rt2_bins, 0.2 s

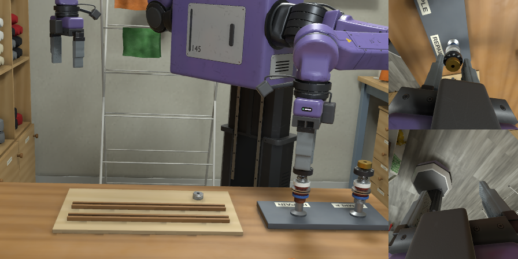R 362 -340 219, 0 0 -100, 0 -100 0, 94. L 365 443 125, 0 0 -100, 91 41 0, 36. Base. Camera 1221 926 420, -72 -65 -25, -68 73 5

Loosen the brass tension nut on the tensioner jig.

0 128 128 128 128 128 128 0 128 128 128 128 128 82 157 128 128 128
